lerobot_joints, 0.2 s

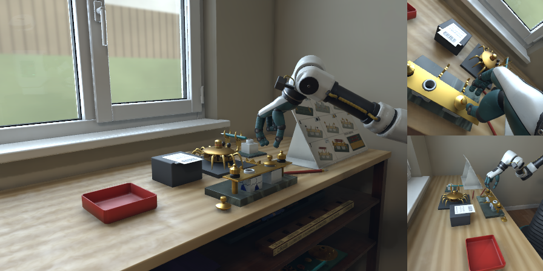R joints 16 33 109 14 -89 34, 493 -419 133, 0 0 -100, 88 -48 0, 24, tips 15 27 124, 24 67 125, 6 66 125, -10 40 66, -22 39 59. Torso joints 318. Base. Camera 384 495 317, 32 -93 -18, -95 -32 -2
{"j1.pos": 16.3, "j2.pos": 32.5, "j3.pos": 109.1, "j4.pos": 13.7, "j5.pos": -88.7, "j6.pos": 34.2, "grip.pos": 25, "thumb_x.pos": 15.3, "thumb_y.pos": 27.4, "thumb_z.pos": 124.0, "index_x.pos": 24.2, "index_y.pos": 66.6, "index_z.pos": 125.4, "middle_x.pos": 5.8, "middle_y.pos": 66.0, "middle_z.pos": 124.7, "ring_x.pos": -9.8, "ring_y.pos": 40.0, "ring_z.pos": 66.1, "little_x.pos": -21.7, "little_y.pos": 39.4, "little_z.pos": 59.5, "t1.pos": 318.3, "forward.pos": 0.0, "left.pos": 0.0, "turn_left.pos": 0.0}

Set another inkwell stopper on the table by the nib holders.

{"j1.pos": 14.8, "j2.pos": 31.1, "j3.pos": 107.5, "j4.pos": 12.1, "j5.pos": -85.8, "j6.pos": 33.8, "grip.pos": 25, "thumb_x.pos": 15.4, "thumb_y.pos": 27.5, "thumb_z.pos": 124.0, "index_x.pos": 24.2, "index_y.pos": 67.0, "index_z.pos": 125.4, "middle_x.pos": 5.8, "middle_y.pos": 66.1, "middle_z.pos": 124.7, "ring_x.pos": -9.8, "ring_y.pos": 40.1, "ring_z.pos": 65.6, "little_x.pos": -21.2, "little_y.pos": 39.4, "little_z.pos": 58.8, "t1.pos": 318.3, "forward.pos": 0.0, "left.pos": -0.2, "turn_left.pos": 0.0}
